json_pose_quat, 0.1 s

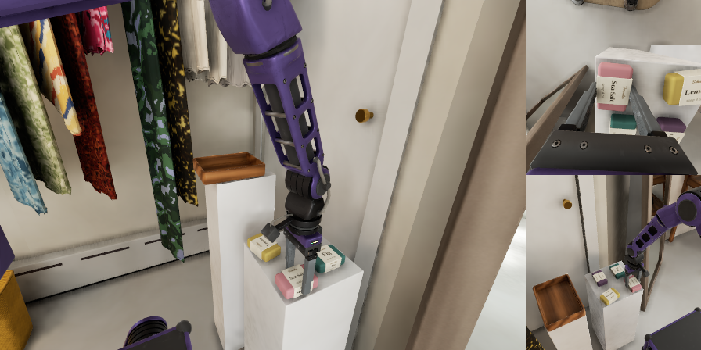R 541 92 657, 0 -1 -100, 1 100 -1, 54. Camera 280 -227 1070, 43 82 -38, 89 -45 3
{"arm": {"position": [0.541, 0.092, 0.657], "rotation": [0.001, 0.003, 1.000, -0.003], "gripper": 0.054}}

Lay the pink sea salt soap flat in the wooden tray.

{"arm": {"position": [0.541, 0.094, 0.680], "rotation": [0.001, -0.042, 0.999, -0.003], "gripper": 0.045}}
